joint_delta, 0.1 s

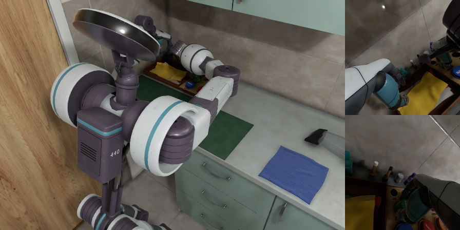R joints 100 -3 -92 63 -135 90 -80, 837 194 54, 0 0 -100, 85 -53 0, 27, tips 21 34 153, 30 80 154, 6 83 155. L joints 62 29 0 89 38 -94 -11, 817 419 166, 0 1 -100, -97 25 0, 31, tips 21 -32 153, 30 -84 155, 6 -84 154. Torso joints 503. Base. Camera -392 -560 1004, 59 46 -66, 58 -81 -5

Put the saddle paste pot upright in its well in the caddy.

R499499499499499499500484t500509498i499496499m501495498 L500500500500500500500501t500500500i500500500m500500500 B500500500
